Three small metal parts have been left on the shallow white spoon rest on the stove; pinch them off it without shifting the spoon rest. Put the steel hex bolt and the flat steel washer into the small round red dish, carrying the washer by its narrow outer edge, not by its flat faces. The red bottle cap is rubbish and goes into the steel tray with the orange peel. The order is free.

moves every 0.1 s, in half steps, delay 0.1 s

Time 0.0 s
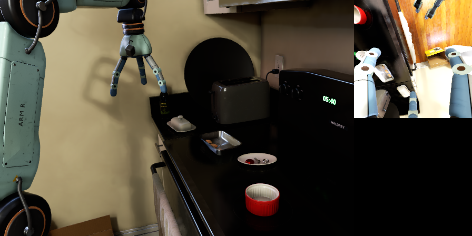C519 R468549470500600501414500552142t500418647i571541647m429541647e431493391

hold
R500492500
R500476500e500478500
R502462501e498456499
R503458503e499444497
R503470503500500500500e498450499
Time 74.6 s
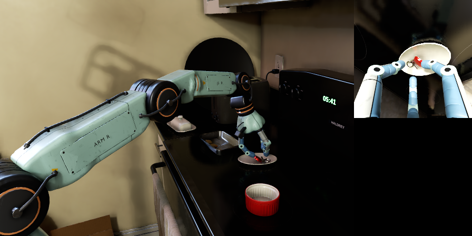C519 R562617491532595498460515590040t500472647i525514647m476514647e482549430

R502498501
R503498499i499499499
R503498499
R504496500i499499499
hold
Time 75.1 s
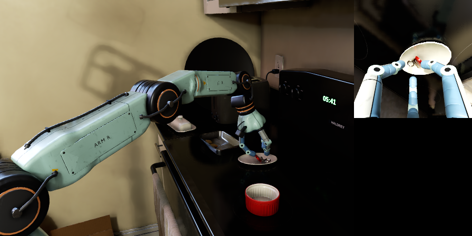C519 R562617491532595498460515590040t500472647i524514646m476514647e482550430

R502498501
R502498501i501501501
R503498499
R504496500
hold
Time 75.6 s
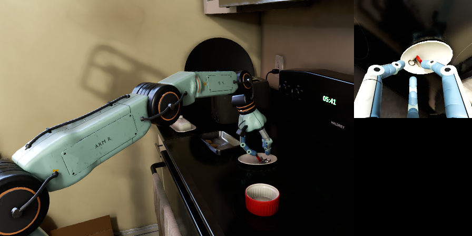C519 R563616491532595498460515590040t500472647i525514647m476514647e482552430

R502498501
R503498499
R503498499
hold
hold
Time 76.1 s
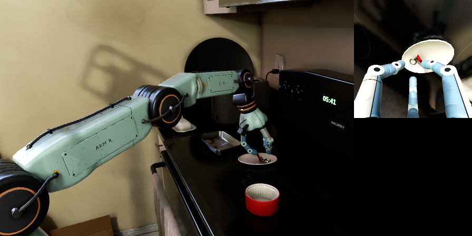C519 R564615491532595498460515590040t500472647i525514647m476514647e483553430

R502500501
R502498501501500498500
R503498499500500496500
R503498499
R504500501500500496500
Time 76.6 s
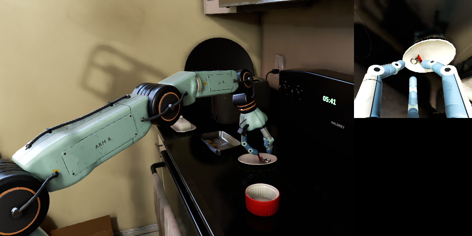C519 R564615491534594498460516590040t500472647i525514647m476514647e483552430

R504498501500500496500
R503498499500500496500
R504498500500500496500
R504498501500500496500
R502500501500500496500
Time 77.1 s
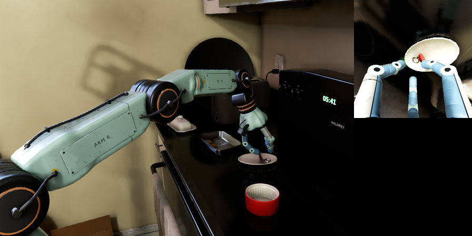C519 R566614491538593497461518590040t500472647i525514647m476514647e482550430

R503498499500500496500
R503498499500500496500
hold
R502500501501500498500
hold
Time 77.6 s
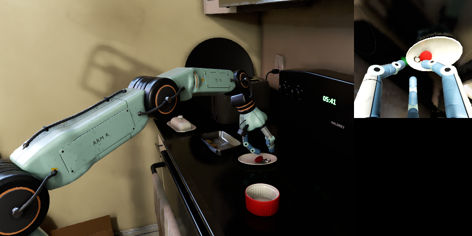C519 R566614491540592497462519590040t500472647i525514647m476514647e481547430

hold
hold
R494500500499500497500
R487500501500500496500
R480502501501500496500
R477506500501498496500
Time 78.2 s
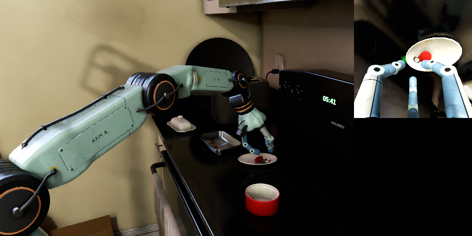C519 R565614491542591497462520590040t500472647i525514647m476514647e480544430

R477512500
R481518499
R487522500
R493522502
R497520501
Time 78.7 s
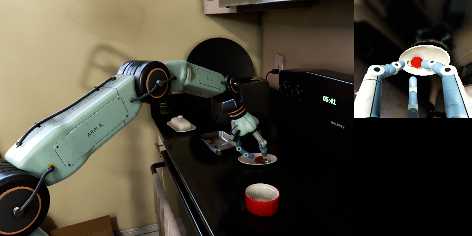C519 R560619491544590498462520590040t500472647i525514647m476514647e476538430

R502514501
R504508500
R507504498
R507502498
R507502498
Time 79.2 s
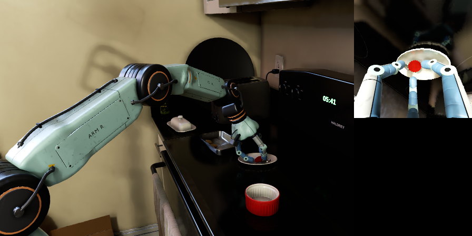C519 R561621491544590498462520590040t500472647i525514647m476514647e477540431

R508500501
R509500499
R509500499
R509500499
R508500501
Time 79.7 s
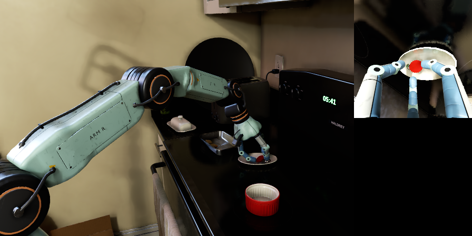C519 R563621491543590498462520590040t500472647i525514647m476514647e478542431

R506500500
R506500500
R506500500
R504500500
R503500499
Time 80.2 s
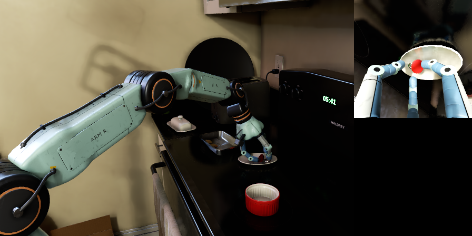C519 R564621491543590498462520590040t500472647i525514647m476514647e479544431

hold
hold
Rt500502500i498499500m502499500
R496502500t500505499i494497498m505497499
Rt500511496i486492494m513492495
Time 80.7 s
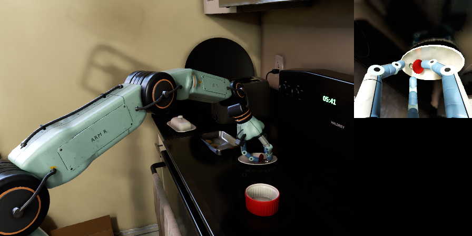C519 R565621491544590498462520590040t500472647i524514647m476514647e479544431

R496502500t500514495i483490492m516490493
R496502500t500500501i500500501m500500501
R496502499t500500501i501500501m500500501
R496502499t500499501i501501501m499501501
R496502499t500505498i495497498m505497498
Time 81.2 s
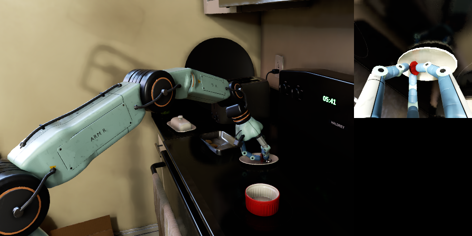C519 R563622491544590498462520590019t500481645i515509644m485508644e479542431

Rt500499502i502501503m498501503
Rt500501500i499499500m502499500
R500502500t500506497i493496496m509496495
Rt500510496i489494495m512494494
Rt500503500i497499500m503499500
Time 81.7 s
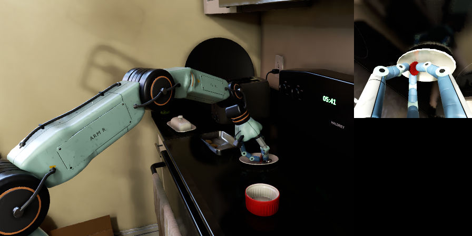C519 R563622491544590498462520590009t500486644i511506643m491506642e479542431

R497500501t500499501m498501502
Ri500499500m499501501
R497500501t500502499i498498499m502499499
R496500500t500500501i500500501m499500501
R496500500i501501501
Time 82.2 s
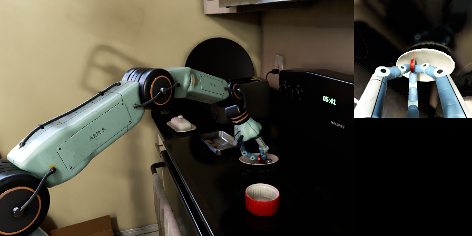C519 R562622491544590498462520590006t500487644i509505643m492505643e478542431

R496500500i500500501m499500501
R496500500t500501500
R496498500
Rt500501501i500500502m500500502
Rt500502502i499499502
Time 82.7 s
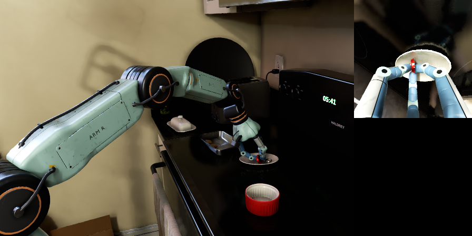C519 R561622491544590498462520590007t500487645i510506645m491505644e478541431

Rm501500502
Rt500504501i497498501m503499501
Rt500499500i500499500m504498501
Ri500500499m505497500
Rt500504498i495497497m503498498
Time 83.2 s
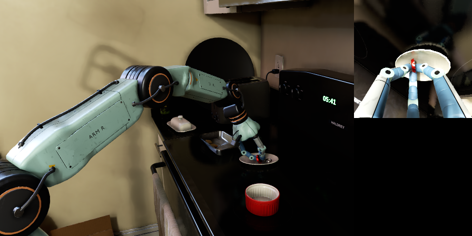C519 R561622491544590498462520590006t500489647i509506648m491505647e478540431

Rt500509497i491495495m506496495
Rt500512495i487493493m509495493
Rt500509496i489492494
hold
hold
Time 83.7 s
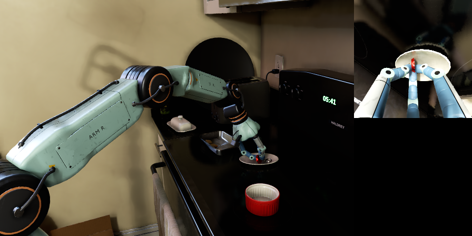C519 R561622491544590498462520590001t500491647i508506646m494503646e478541431

R498496499498500499500
R498492499
R500486500
R502478501m508497495
R500468500
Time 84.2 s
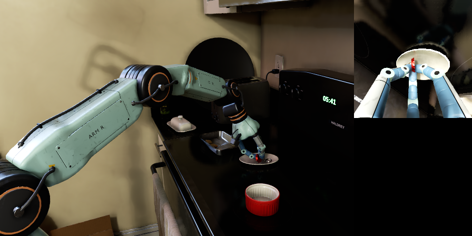C519 R561620491544590498462521590001t500491647i508506647m494503646e477540431

R500462500
R500460500
R500460500
R500468500
R500474500
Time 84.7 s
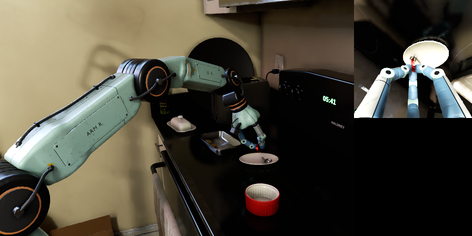C519 R561610491544590498462521590001t500491647i508506647m494503645e476535429

R500486500
Ri489491493m508498496
hold
hold
R488500521506500502500
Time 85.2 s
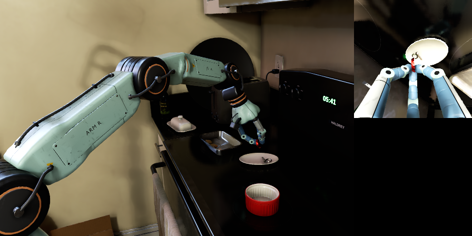C519 R561607491544590497462521590001t500491647i508506647m494504646e476535429

R473500543514498507500
R456502571524494511500
R447502589531492514500
R442502598533492515500
R440504597533492515500
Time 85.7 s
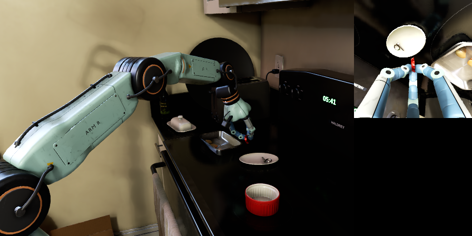C519 R551607508536592516457501590001t500491647i508506647m494504646e473536432

R439506599531492514500
R443510594527494512500t499509495m507498496
R453530581518496509500
R466548556
R482554530
